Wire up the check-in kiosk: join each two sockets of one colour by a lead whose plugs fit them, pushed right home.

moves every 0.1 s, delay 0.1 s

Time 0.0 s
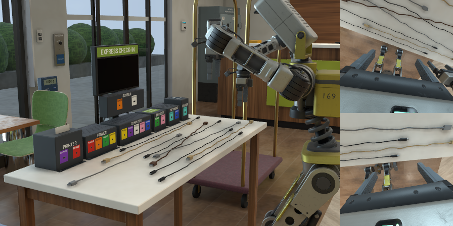C512 R587596770500600500536500593110e650517795 L546558712500600500537500593110e545516641

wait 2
R500499502500501500500
R500499506501502501500
R501498509501504501500
R502497512502505502500
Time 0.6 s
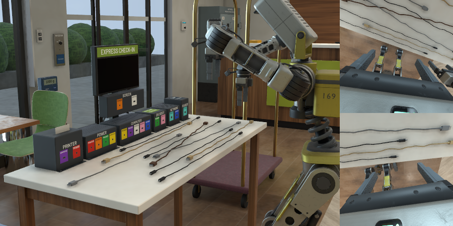C512 R587596772499600501540500592110e652518795 L546558712500600500537500593110e545516641

R502496516502506502500e511500499
R502496519502508502500e512500499
R503496521503509503500e515503500
R505496523503510504500e517506500
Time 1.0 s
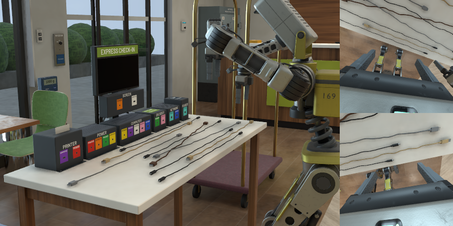C512 R588594779496600504548498587110e656518795 L546558712500600500537500593110e545516641

R506496525502511504500e517507499
R506497526502512503500
R507498526502513504500
R508499526502513504500
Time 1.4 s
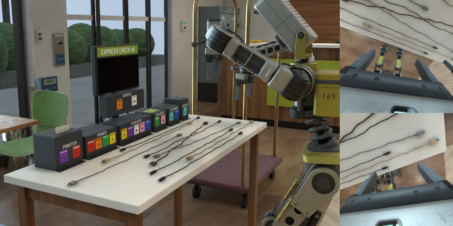C512 R591593790492599508563499578110e664522795 L546558712500600500537500593110e545516641

R509500525501513504500
R509502524501513504500e516518501
R508504523501513504500e513523503
R506507521500513503500e512521503
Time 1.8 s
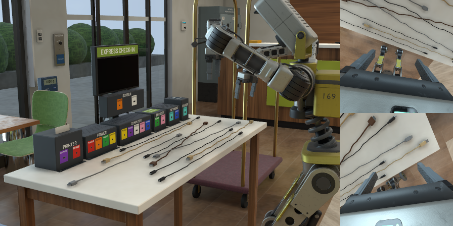C512 R595593802486598512579503561110e674531796 L546558712500600500537500593110e545516641

R505509519499512503500e508522503
R503510517499511503500e507523503
R500511514499510503500e503524504
R497511512500509502500e499524505
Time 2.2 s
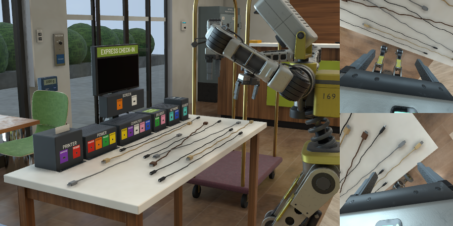C512 R596597809484598513587508548110e676539797 L546558712500600500537500593110e545516641

R494511510500508502500e495524506
R492511508500507501500e492522506
R489510507501506501500e489517506
R487509506501505500500
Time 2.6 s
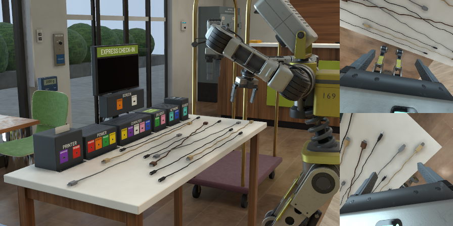C512 R593602813483598514592510538110e675549799 L546558712500600500537500593110e545516641

R485506505502505500500
R484504505503504500500e484512506
R483502505504503500500e483505505 Le500498500
R483500505505503500500e482503505
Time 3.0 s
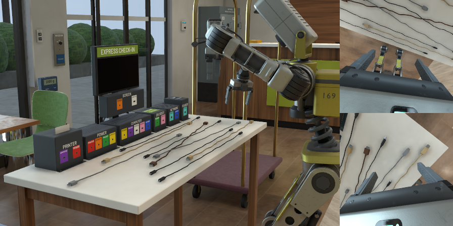C512 R586605816484597519594509532110e668555802 L546557712500600500537500593110e545515641

R481496506506503500500e480501505
R482494506506502500500e481498504 Le500498500
R485493506507502500500e483496504
R486491507507502500500e483496503
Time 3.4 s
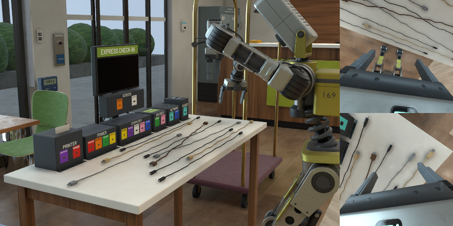C512 R579603818485595528596506529110e659556803 L546558712500600500537500593110e545515641

R487490506507502500500e485494502 Le501500500
R489489506507502499500e486492501 Le501501500
R490488507507502500500e488492500
R491489507506502500500e490492500
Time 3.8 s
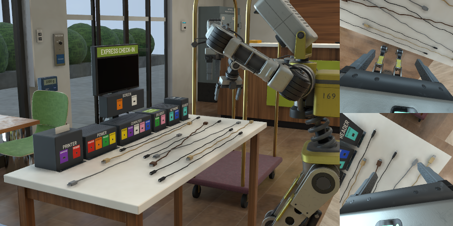C512 R573598821487591539597502526110e652552804 L546558712500600500537500593110e545515641

R493490506506502500500e491493500
R494491505505501500500e493495500
R496492504504501500500e496496500
R497494504503501500500e497497500
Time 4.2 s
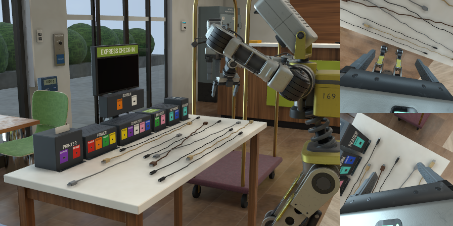C512 R570594824488588546597501524110e649550804 L546558712500600500537500593110e545515641

R498496502502500500500e498498500
R499498501501500500500e500499500
Re500499500
hold
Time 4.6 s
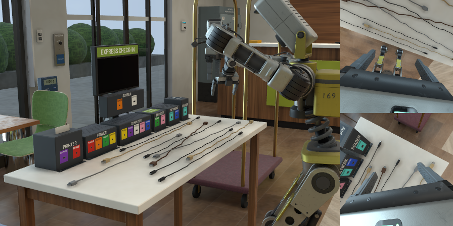C512 R569592825488587548597500523110e648549804 L546558712500600500537500593110e545515641

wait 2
B503500501
B514500507
B529500515
B542501521
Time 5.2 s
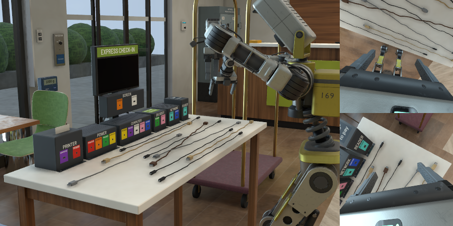C512 R564592825487587548597500525110e644549805 L542557712499600500535500594110e543515641

B548501523
R498500499 B544501521
B532501516
R502499500 B515500507
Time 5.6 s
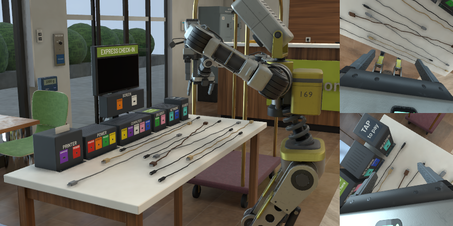C512 R535593826485587547595500531110e617549812 L520558713500600500529500596110e527515642

B507500493
B512500475
R501501501 B523499458
L497502502 B530498450
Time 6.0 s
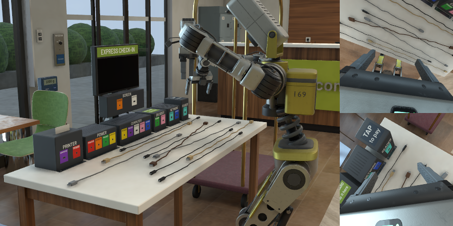C512 R536592831486587548596500527110e614549813 L517557718500600500533500594110e520515645

B530499453
R501499500 B522500465
B510500484
R500499499 L501499498
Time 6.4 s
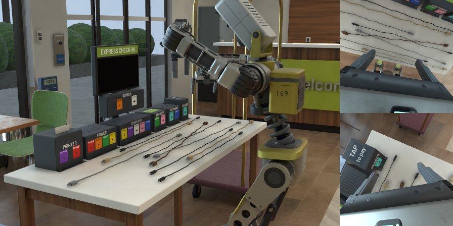C512 R545593844493587549599500515110e621549816 L511558735500600500545500589110e505515663

R500499499
hold
hold
hold
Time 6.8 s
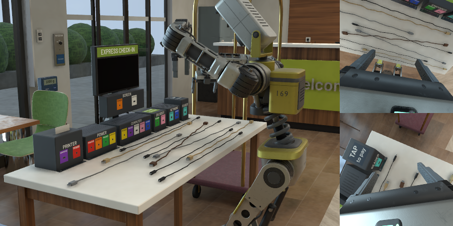C512 R545593844492587549599500515110e621549817 L512558734500600500544500590110e505515663

hold
R500502501500501500460 L496505497500497501460
R499505502500503501460 L490510494500493503460
R499509504500506501460 L483517489500489505460
R499511505500508501460 L478522485500485506460
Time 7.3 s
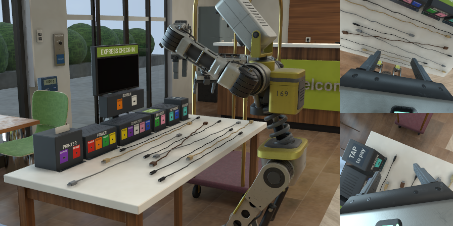C512 R545593844493587549599501513074e621549817 L510560733498600500540501592070e504515662

R499512505501508502460 L476525484500483507460
R499513505501508502484 L476525484500483507460
R500513506500508502500 L476525484500483507500
R499512506500508502500 L475525484500483507476
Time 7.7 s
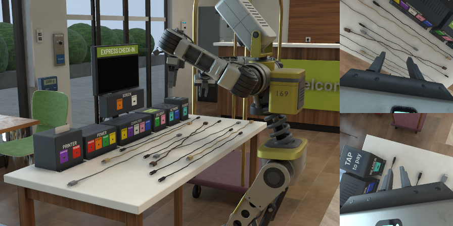C512 R544599846497586551600503501019e618550817 L500570726488599498516504599043e501518655

R499512505500508502500 L475525484500483507500
R499512505500508502500 L476525484500483507500e497503491
R499512506501508502500 L476525484500483507500
R499513506501508501500 L476524484500483507500
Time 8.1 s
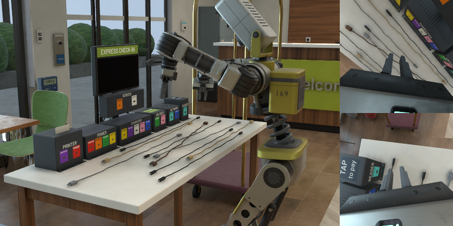C512 R544604849501586551599506488019e615552817 L489582719478597494489504599019e499520650

R499513506500508501500 L476525484500483507500
R498512505500508502500 L475525484500483508500
R499512505500508502500 L475525483500483508500
R499513505500508502500 L476524484501483507500
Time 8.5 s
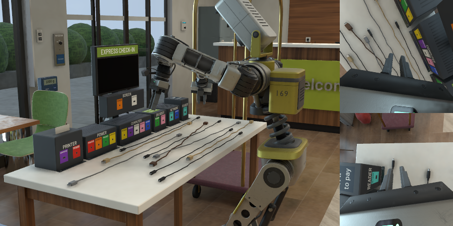C512 R543610852506586551596509474019e611554817 L477594710469594486460501592019e496525648

R499512505501508502500 L476525484501483507500
R499512506501508502500 L475525484500483507500
R499513506500508502500 L476525484500483507500
R499512505500508502500 L476525485500483507500
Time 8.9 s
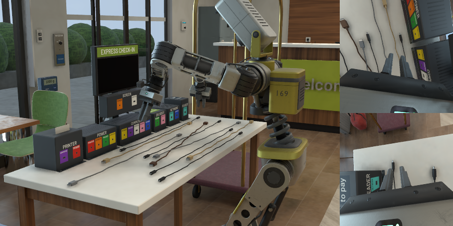C512 R543616854510586550592512463019e607556817 L466605703464591477438495578019e494531649

R499512505500508502500 L478526486500483507500
R498512505500508502500 L480527489500484507500
R499512505500508501500 L483527493500486506500
R499511505501507501500e491501499 L487526496500488505500e497523510
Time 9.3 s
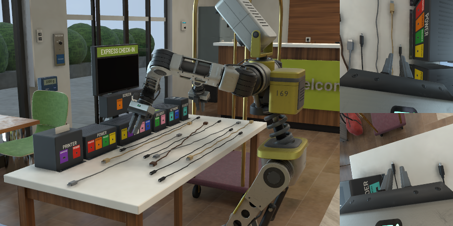C512 R542621856513586549587514453019e604558816 L457616698462587469422489562019e493537652

R499508504501505502500 L491520497500493504500e498519504
R499504502500503501500 L495512498e499510501
R500502501 L498505500e500503500
L499502500500500500500e500501500
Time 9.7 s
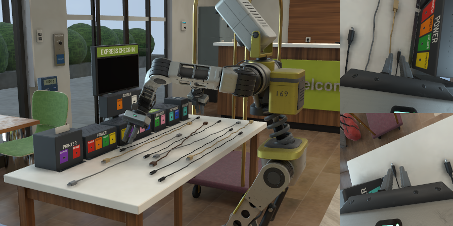C512 R542625858515586548583516446019e601559816 L453624696461585464416484552019e492544654

L500500500e500500500
hold
hold
R496503504501497500500 L494502501500498499500
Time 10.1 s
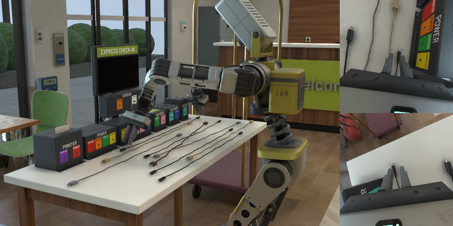C512 R542625858516586548583515446019e601559816 L453625696461585464416484552019e492545655

R492506507501494500500 L489505501500496499500
R493510506501494499500 L490510501501497500500
R496513504 L494513501501498500500
R498513502500498500500 L497513500
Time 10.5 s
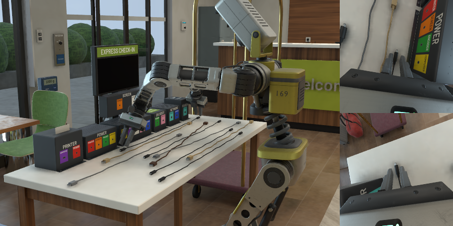C512 R539628860513585550586515452019e600560815 L449628696464586463414484548019e492547657

R499511501 L499511500
R500506500 L500506500
hold
hold
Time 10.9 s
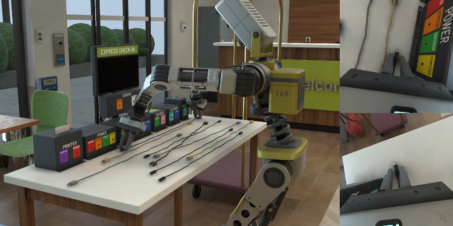C512 R539632861512586550587516453019e598562815 L449632697464586463414485548019e492550658

R500500500500500500481 L500500500500500500481
hold
hold
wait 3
R500494499 L501494501
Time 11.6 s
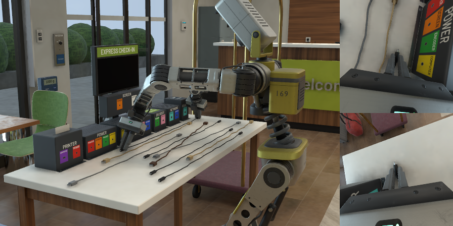C512 R539632861512585550587516453010e598562815 L449632697464586463414485548010e492550658

R500487498 L502487501
R500477496500497500500 L503478501500503500500
R499470493500494499500 L503473501499507500500
R495465488501489499500 L502474500498511500500
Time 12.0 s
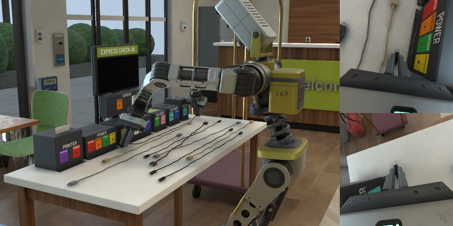C512 R539626860511585551588515455010e601560815 L449626697463586464415485550010e492547656

R491465482501484498500e512484503 L501479499498515499500
R487468475500482498500 L500482499498518499500
R484472470500482498500 L499484499498519499500
R482478467500482498500 L499484498498518500500
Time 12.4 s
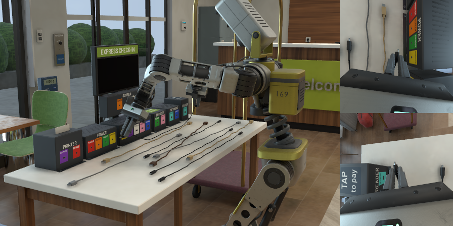C512 R535611852501585553596514475010e606554817 L450616697457585470427487567010e492540650

R480484464500482498500 L499485498498518500500
R478489461501482498500 L499485498498518499500
R479494459501482498500e488494498 L499485497498518499500
R478498459500482498500 L498485496498518499500
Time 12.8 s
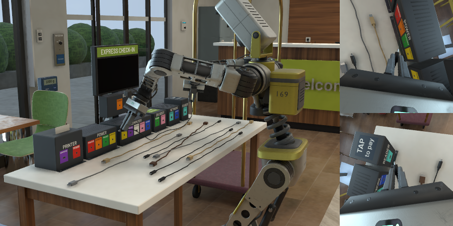C512 R527603836489584553599511503010e604552816 L450609696450585481449489585010e493534642

R478500460500482498500 L498486494498518499500
R478504459500481498500 L497490493498518500500
R479506459500481498500 L496495491498519500500
R479507460500482498500e480500495 L496502490498519499500e503507473
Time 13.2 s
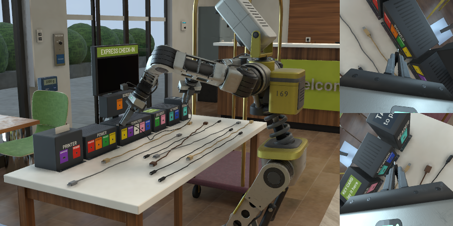C512 R517603817478585548595508531010e597551815 L449603694447585493475493597010e495531632

R478508460501482498500e479499494 L497508489498518499500e502513474
R478510460501481498500e477501492 L497512490498518499500
R479512460500481498500 L497513492498518500500
R480512461500482498500 L498514493498518500500
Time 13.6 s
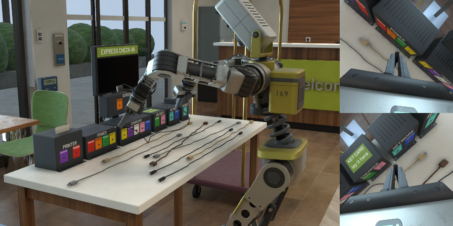C512 R508607799468585542583504556010e588551812 L447606689448585506503496600010e496535621

R480513462500482498500 L498515494498518499500e503515481
R480515467500482498500 L496516496498519499500
R481517476500482499500 L493518498498518500500
R484520490500484499500 L491520502499515500500
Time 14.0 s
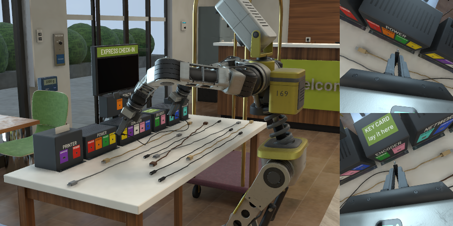C512 R499613783460586532564501577010e578553808 L446613687452586517531498595010e498541614

R487520501500488499500 L490521505499512499500
R491516504500493500500 L491516505499507500500
R494511503 L494510503
L498505501
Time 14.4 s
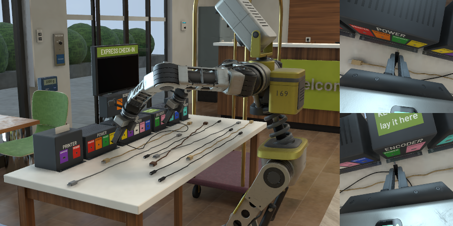C512 R493621781456587524548500587010e576558806 L442621688456587524548500588010e496545616

L500501501500500500500
hold
L500499500
hold
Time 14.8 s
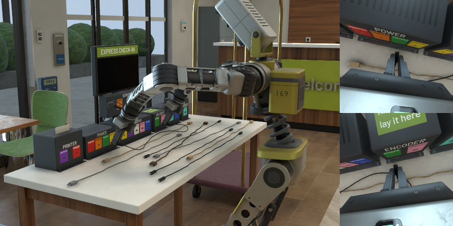C512 R492622781456586524548501588010e576558806 L441622688456586524548500588010e496545617

hold
hold
R495500503 L494500502
R490500506500500499500 L489500505
R489501506 L489500506
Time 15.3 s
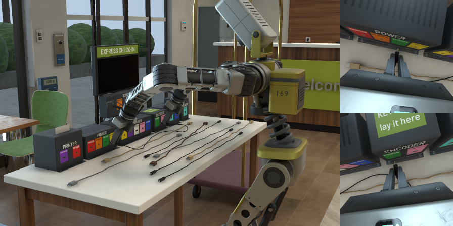C512 R491622782456586524548500588010e576558806 L439622689456586524548500588010e496545617

R490501505e495497497 L491500505
R492500504501500501500 L492500503
R494500503 L494501503
L495500502501500501500
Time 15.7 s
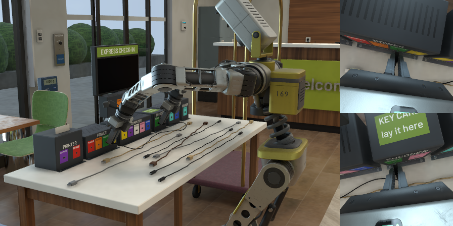C512 R488623784457587524548500587010e573558804 L436622691456587524548500588010e494546621

hold
R495500503
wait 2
R492500504501500502500 L495500503
R490500505501500503500 L492501505500500501500
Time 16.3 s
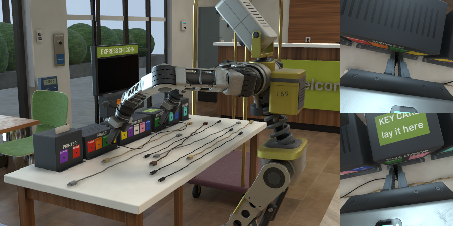C512 R488623784457587524548499587010e573558804 L436622691456586525548500588010e494547621

R492501505 L490501505
L491501505501500502500
L491501505
hold
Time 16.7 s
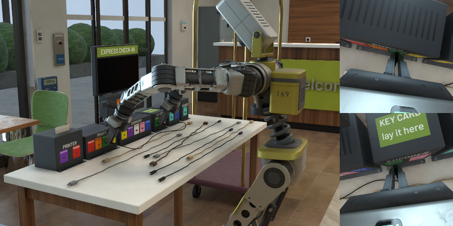C512 R487623784456587524548500588010e572558804 L435622692456586524548500588010e494547623

hold
R491500505 L495501503501500501500
R488500507 L498500501500500500500
R487500508501500503500
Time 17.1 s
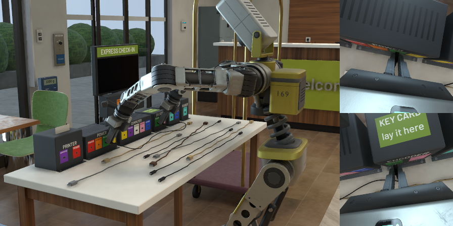C512 R487623784457587524548500587010e572558804 L435622692456587524548500588010e494547623

R486500509502500504500
R485500509
R485500509502500505500 L498500501
R486499508
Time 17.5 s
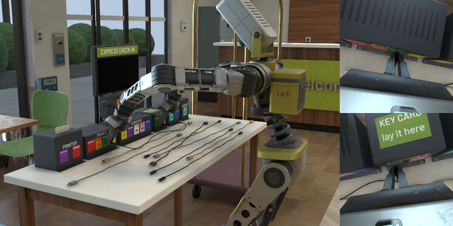C512 R486623785458587524548499587011e572558803 L435622692456587524548500588010e494547623

R488499508
hold
R489499507
R493497504501500503500
R498496502500500502500 L498500501
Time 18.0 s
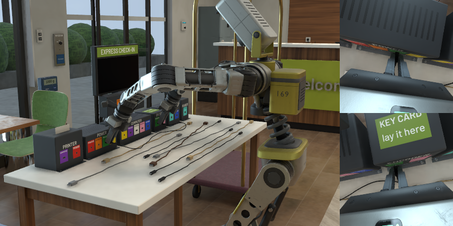C512 R486623785457587524548499588010e572558803 L435622692456587524548500588010e494547622

R499496501500500501500
R498497501501500501514
hold
hold
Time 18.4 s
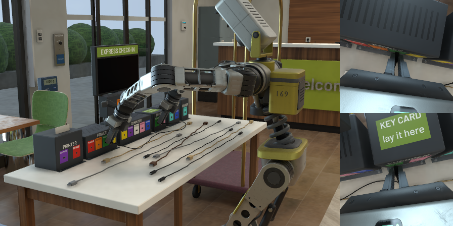C512 R486622785456587524548500588024e572558804 L435622692457587524548500588010e494547622

hold
R501502500
R502505499
R502507499
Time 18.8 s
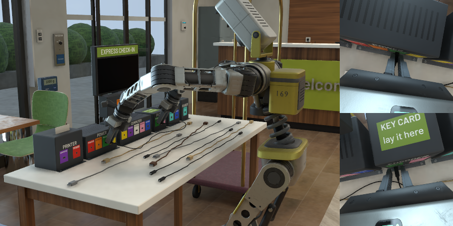C512 R486622785456586525548500588024e572558804 L435622692457587524548500588010e494547622

R501505499
hold
hold
R500500500
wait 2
